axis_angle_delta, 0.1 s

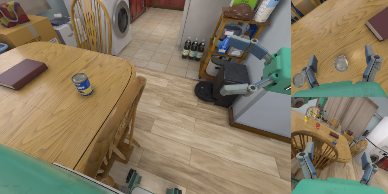R 390 -55 1142, 3 100 -7, 96 -1 28, 116. L 69 972 992, 21 51 -84, 93 -37 1, 116. Base. Head 20 50. Camera 114 30 1302, 60 22 -77, 34 -94 0

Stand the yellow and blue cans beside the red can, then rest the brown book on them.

right position: 0.0 0.0 0.0; rotation: 1.00 -0.07 0.04 0.1
left position: -5.0 0.3 -1.9; rotation: -0.01 0.01 1.00 4.5
head: 0.1 -0.1
